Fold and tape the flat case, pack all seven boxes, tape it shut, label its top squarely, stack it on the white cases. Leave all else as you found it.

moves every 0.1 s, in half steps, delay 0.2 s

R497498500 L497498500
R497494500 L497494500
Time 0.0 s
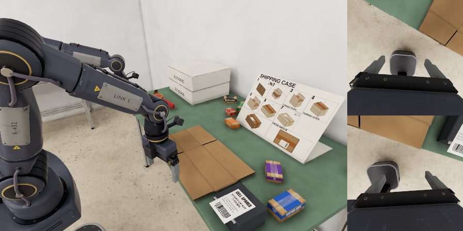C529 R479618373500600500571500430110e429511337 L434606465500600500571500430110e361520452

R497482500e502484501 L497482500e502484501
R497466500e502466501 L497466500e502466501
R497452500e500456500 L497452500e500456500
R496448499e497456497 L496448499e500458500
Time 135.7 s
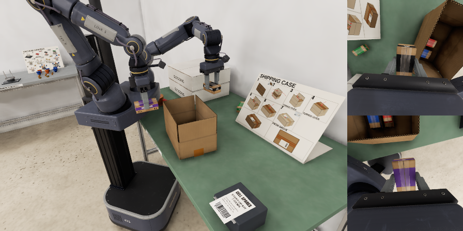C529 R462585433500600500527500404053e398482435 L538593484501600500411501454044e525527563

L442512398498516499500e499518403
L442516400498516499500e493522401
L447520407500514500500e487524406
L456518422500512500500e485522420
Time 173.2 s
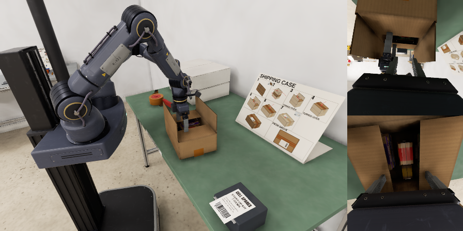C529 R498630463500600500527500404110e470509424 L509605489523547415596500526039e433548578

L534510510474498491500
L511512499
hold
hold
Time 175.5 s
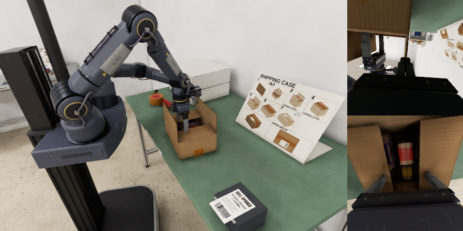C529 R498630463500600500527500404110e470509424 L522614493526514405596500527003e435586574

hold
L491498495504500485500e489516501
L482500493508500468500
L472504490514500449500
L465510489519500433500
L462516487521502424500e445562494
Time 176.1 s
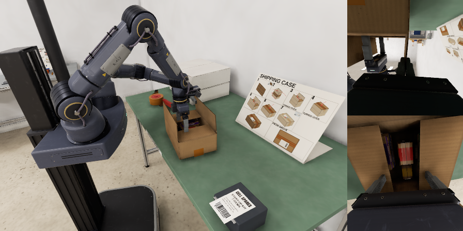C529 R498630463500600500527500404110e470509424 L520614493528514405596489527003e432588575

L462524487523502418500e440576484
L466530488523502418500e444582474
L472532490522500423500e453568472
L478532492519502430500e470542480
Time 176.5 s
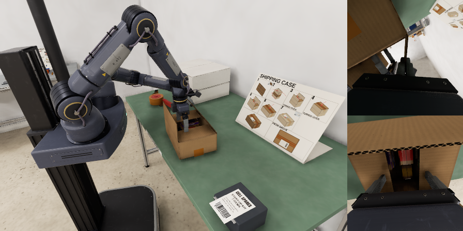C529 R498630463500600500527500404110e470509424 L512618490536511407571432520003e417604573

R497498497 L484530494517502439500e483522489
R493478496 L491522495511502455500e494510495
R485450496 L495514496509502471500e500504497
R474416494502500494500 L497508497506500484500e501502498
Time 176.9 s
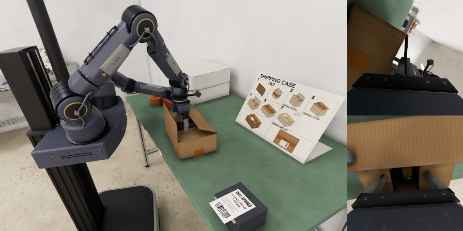C529 R498630463500600500527500404110e470509424 L508624489539505408535407510003e412609571

R463396495503500490500
R444396495505500481500
R431412495506500474500
R422466488505500481500
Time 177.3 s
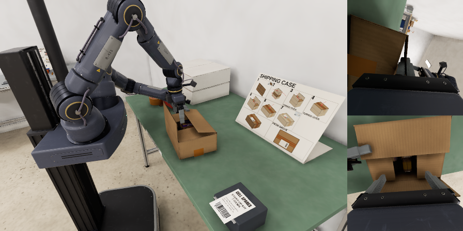C529 R493615462504600501527500404110e461498418 L507626489540503408522403506003e412610571

R427518484
R465544489
R498544499
R525528505
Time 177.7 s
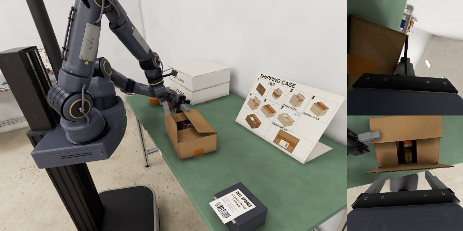C529 R478606461517598505527500404110e444486416 L507626489540503408523403506003e412610570

R539510509
R548506511
R553510515
R555520515e541530510
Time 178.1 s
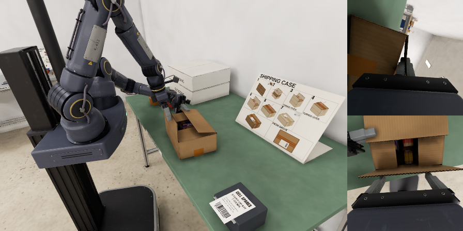C529 R482613461516599504527500404110e449490421 L507626489540503408523403506003e412610571

R555532515e543536517 L497498497500502497500
R548544511e542540524
R536548509e535540526
R525544505e525534526
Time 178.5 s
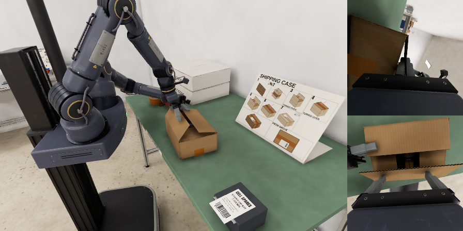C529 R493617465516599504527500404110e457496423 L508626489540503409522403506003e412610570

R514536501e518526522
R507526501e513518516
R503516500e508512509
Re503506505
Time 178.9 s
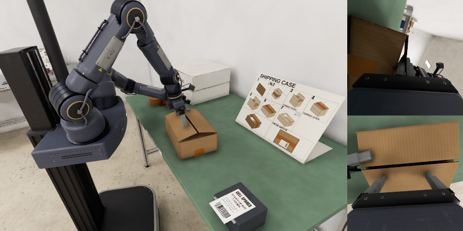C529 R498626466516599504527500404110e463503428 L508626489540503409522403506003e412610570

R501498498 L497496497499502504500
R495476496 L503482500491502529500e523458522
R485454493 L510468500483502558500
R469442490 L514464501480502569500
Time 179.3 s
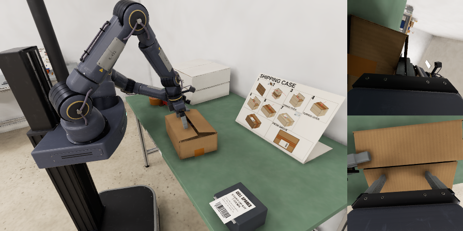C529 R498627466516599504527500404110e464504429 L508626489540504409524403507003e412609571

R455436486 L516468503481502564534
R440422482 L513478503487502547500
R431414480 L507486501491502529500
R450442485 L503492500494502513500
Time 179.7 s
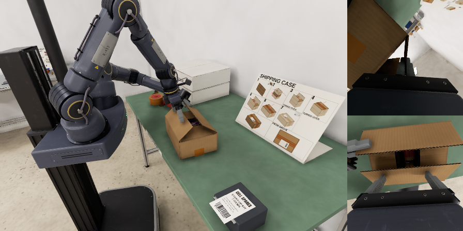C529 R492614464516599505527500404110e453492420 L511619490537510408567429519003e423591578

R481480492 L501496498
hold
hold
hold
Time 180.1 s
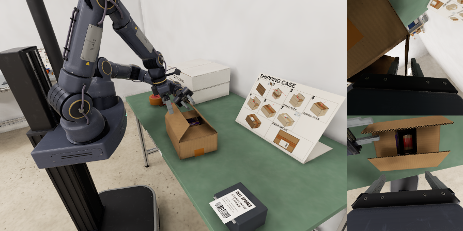C529 R483604462517598505527500404110e446487415 L512617490535510407574436521037e424589578

hold
R498462499
R498426499 L497496497
R498410499 L490488497
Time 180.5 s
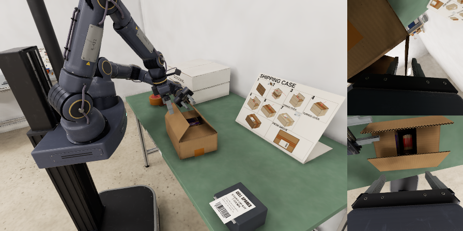C529 R484604462516599504527500404110e447488415 L512617490535510407574436521037e424589578

R497416497 L481478495
R498448499 L472464493
R498482499 L469450493e476474516
L474436497
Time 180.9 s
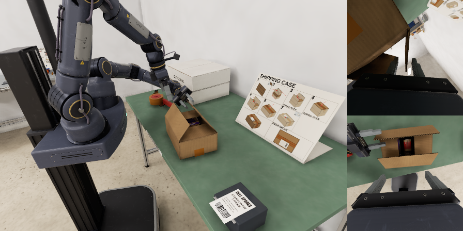C529 R484586462517599505527500404110e439483406 L510614490535510407574436521037e423588579

L482426500
L489434501
L492450501
L496474499500500500500
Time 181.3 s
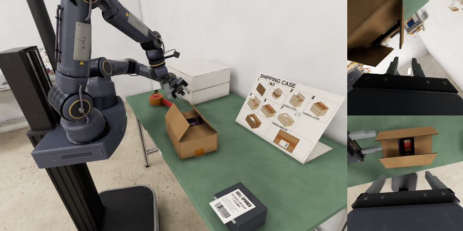C529 R484586462516599505527500404110e439483405 L505601490535510407574436520037e419580582

L498490499
hold
hold
R491498524505508504460 L495494522
R482498553510518510460 L492488550
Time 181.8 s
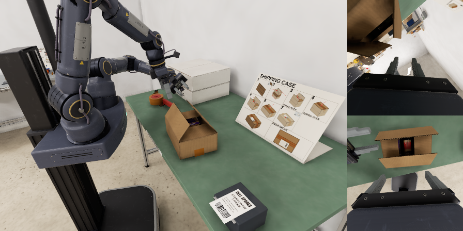C529 R484586462516599505527500404110e439483406 L505596490535511407574436520037e418575584

R471500588513526519460 L488482584e460484511
R466500610516534524500 L486478602e451482512
R462500622518538528500 L484476611e453478510
R459500625517538530463 L484474614e460474508
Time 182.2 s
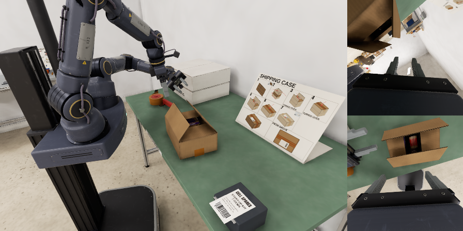C529 R481586473510599509515507401110e441485411 L504594500535510407574436521037e412572585

R462506619514536530500 L485476609e471482504
R463516617513536531500 L484476611e482482503
R466540610512536533500 L484474614e483484502
R469568594510536535500 L485476612e494490501
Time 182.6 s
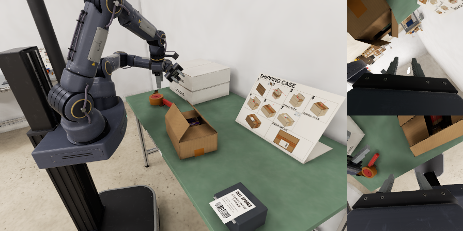C529 R473586499493598519485518403061e448491426 L501589525535511407574436521037e404568587

R475588578509536536500 L485474615e506488499
R479600563508536535500e556588551 L487476606e516492500
R479606560503536537500e554600547 L487480588e520494498
R481600554502532535500 L490486559
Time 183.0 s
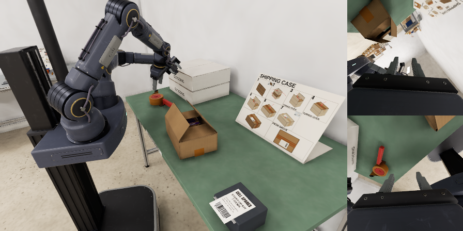C529 R467599521475592530455516412060e457504441 L498584550535510407574436521037e402564587

R484582544501526530500 L496490530
R489558529502518520500 L498496506
R494532513501510511500
hold
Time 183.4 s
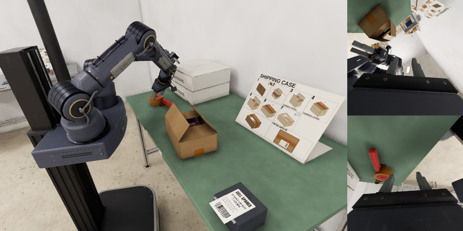C529 R463620533460583538434503425060e466524450 L496581565535510407574436521037e405563587

L500498497
hold
hold
hold
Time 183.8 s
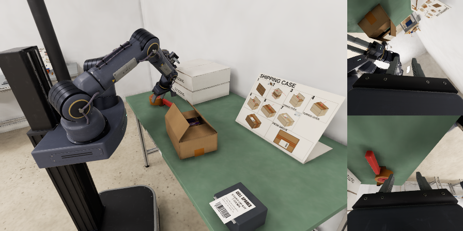C529 R462624535458581540430499428060e468529452 L496581565535510407574436521037e405563587

B500503498
B498512494
B497524488
B496536481
B495547476
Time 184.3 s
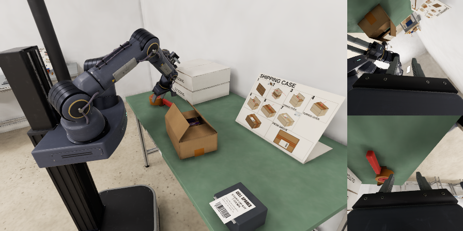C529 R463624536458581541430500429060e467529453 L497581565534511407574436520037e405563589

B494555472
B493559470
B493563467
B493562468
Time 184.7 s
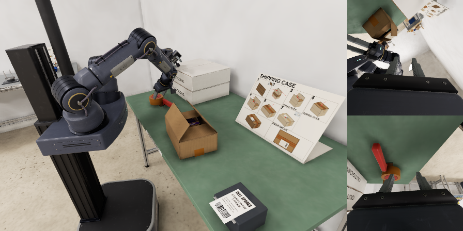C529 R464625550461581543425500434060e463529466 L500581577528510405575436515037e411563606

B494559471
B494552474
R498498496 B495544477
B496534482
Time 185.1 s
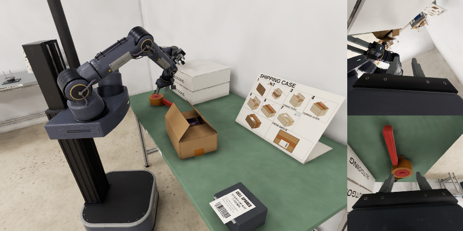C529 R467625568465581547419500441060e459529485 L506581592519510402576436508037e420563629

B497522489
hold
hold
hold
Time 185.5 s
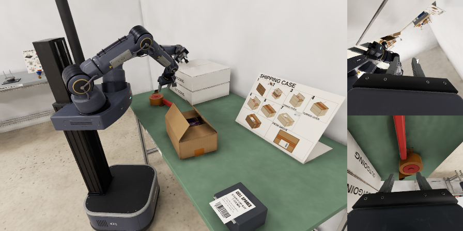C529 R470625579468581549416500445060e458529495 L510581600513510401576436504037e426563642

hold
hold
hold
hold
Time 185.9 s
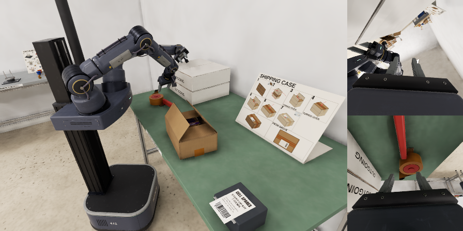C529 R470624578468581549416500446060e457529496 L510581599513510401576436504037e426563642

hold
R498522499
R498550499
R500578497
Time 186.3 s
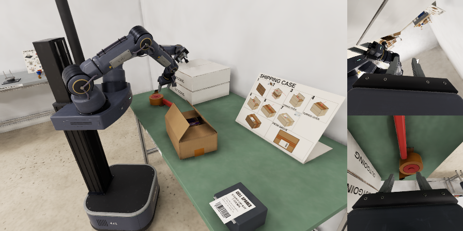C529 R470625579468581549416500445060e457529496 L510581600513510401576436504037e426563642

R500596497
R500588497
R500568497
R500544497
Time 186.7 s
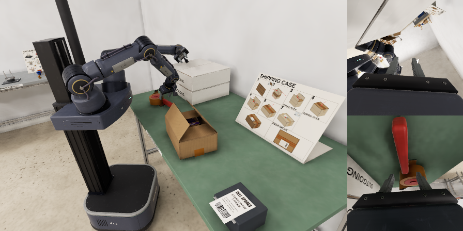C529 R470643578467581549416499445060e460540499 L510581600513510401576436504037e426563642

R497528497
hold
R498502499
hold
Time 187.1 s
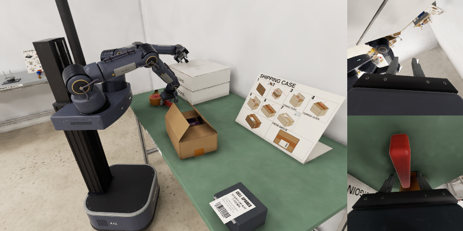C529 R471652578468581549416499445060e462549500 L510581600513510401576436504037e426563642

R498498499501500498460
R497498497501500498460
R498498499500500500460
R498498499
R498498499500500500460
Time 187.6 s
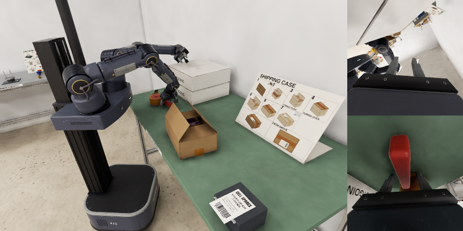C529 R471652578468581549416500445060e462550500 L510581600513510401576436504037e426563642

R497498497500500500460
hold
hold
R498498499
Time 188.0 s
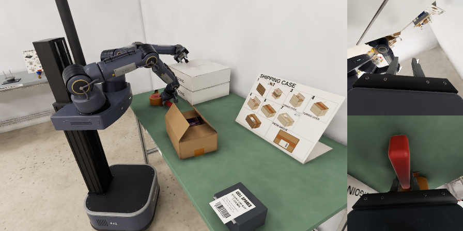C529 R471652578468581549416500446022e462550500 L510581600513510401576436504037e426563642

hold
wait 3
R498474499
R498446499
R497410500
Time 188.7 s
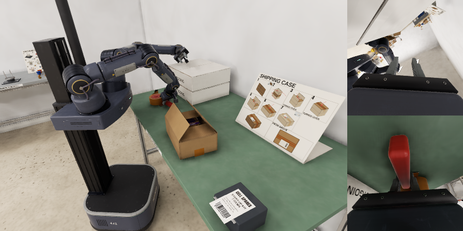C529 R471651578468581549416500445022e462548500 L510581600513510401576436504037e426563642

R497392497
R498400499
R497430497
R497462497
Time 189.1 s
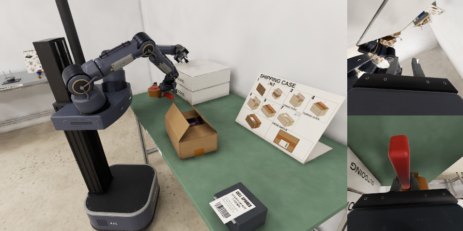C529 R471631578469582548416500445022e458533498 L510581600513510401576436504037e426563642

hold
R497496500
R497496500503500503500
R498492499
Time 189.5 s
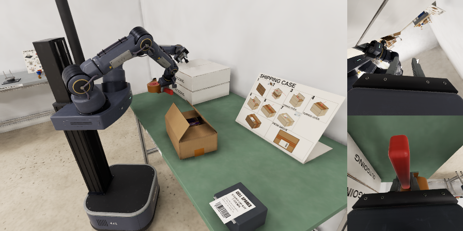C529 R471627578469582548416500445022e457530497 L510581600513510401576436504037e426563642

R500472497
R498444496504500501500
R503416487505498494500
R509400471506494487500 L497498495500500500540
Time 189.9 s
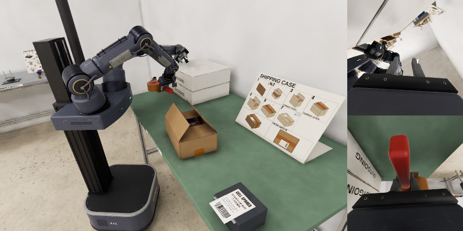C529 R471624578468581549416500445022e457529496 L510581600513510401576436504037e426563642

R520414441508488478500 L500502474503500505540
R531434412511484471500 L505506450508498509540
R538448397511482468500 L509510420513496516540
R537450396510482466500e484452404 L512512398516496521540
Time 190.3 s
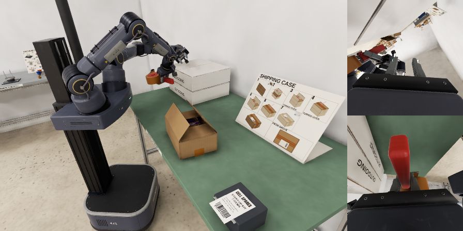C529 R474606569476583550421514440022e453514488 L510582596513512402578438503047e426562642

R534452399508482465500e477458408 L512514391516496524540e522464489
R537452398505482465500e473462410 L514514389516494524528e530464486
R538450397504482467500e469468412 L514514389518492522500e537460481
R538450397502482466500e464472415 L514514389518492522500e544456474
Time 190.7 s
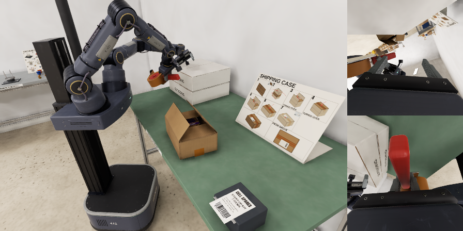C529 R482596547492585553437537432022e448503467 L513585575513525404587451499104e428555641

R537452396502482466500e457476417 L514516389518490522500e552454468
R537450396501482464500e456480422 L514514389519490521500e557452459
R536452397500482466500e455484426 L514514392519490521500e561454452
R538450397498482465500e452488432 L515514391518488522500
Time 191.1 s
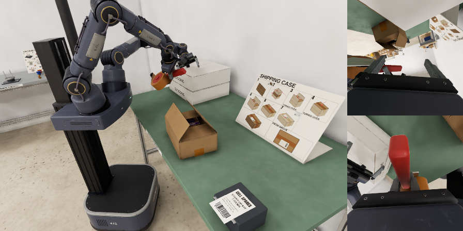C529 R491586525507584553459551425022e439496449 L516589552513539409594466499110e437546636

R537452396497484466500e453492438 L515514391516488521500
R538448394495484465500e450492441 L514514389517488520500
R536450397494484466500e454496449 L511514392519488518500
R537450396492484465500 L512514391519486518500
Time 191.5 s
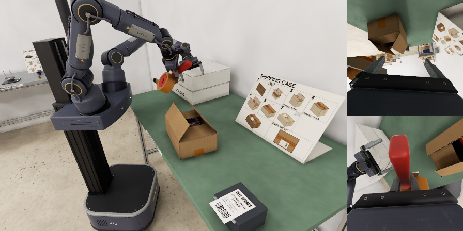C529 R499576503523582553484556419022e428493435 L520592528513553416598481503110e451537623

R536450397491484464500 L515512393517484520500
R537450398490484465500 L514512398516486518500
R536450397490484465500 L510510415514488514500
R536450400487486466500 L504506441511490509500
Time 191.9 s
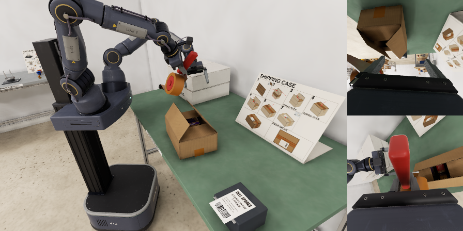C529 R508565477540577550512550414022e416492423 L523596502512566426599496513110e466524596

R534448399485486464500 L501502470
R535450402484486466500 L501500493503498500500
R538448397482488465500 L499500502
R537450398481488466500 L496498502500500500500
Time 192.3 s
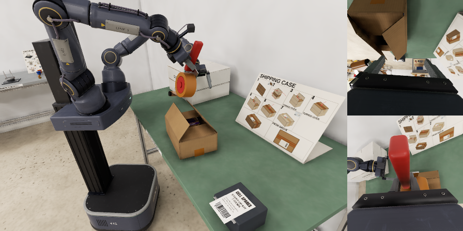C529 R516554455554570547533534412022e409493418 L525597494512571430599500517110e469521586

R536450397480488468500 L496498502
R534450399480490468500
R525460422485492474500
R517468444487494481500
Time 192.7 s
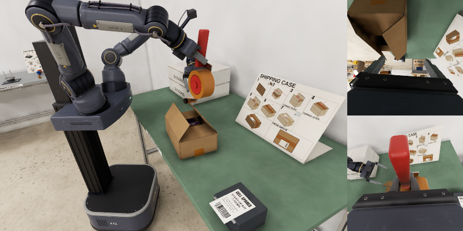C529 R524545435564563543545514412022e408495414 L524597494512571431599500517110e469521586

R509482471
R502490491498500496500
hold
R497496503498500499500
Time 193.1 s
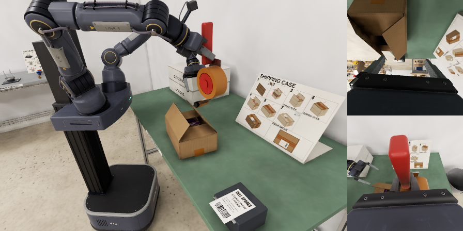C529 R527541425570559541549502413022e408498410 L524597494512571431599500517110e469521586

hold
R497496503498500499500
R496496502
L499498504
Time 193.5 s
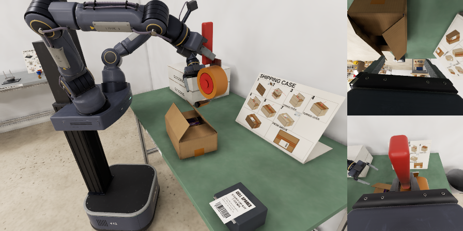C529 R527540425570559541549502413022e408498410 L524597494512571431599500517110e469521586

hold
L499500504
hold
hold
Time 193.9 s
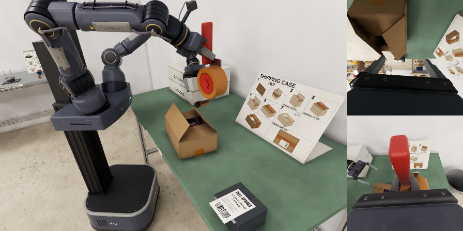C529 R527540425570559541549501413022e408498410 L524597494512571431599500517110e469521587

hold
R497496503500500497500 B497503495
B490513482
B481525464
B473536449
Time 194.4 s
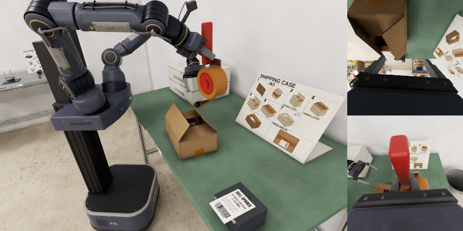C529 R526541424571558540548501412022e404498411 L524598493511571430599500516110e469521587

B469541442
B469542441
B474535450
R504502495 B481525463
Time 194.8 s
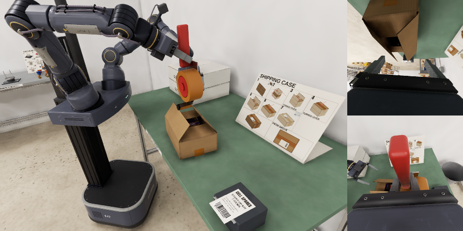C529 R504540420576558530536501407022e384498423 L511597489502571429600500503110e469521589

B492511484
hold
hold
hold
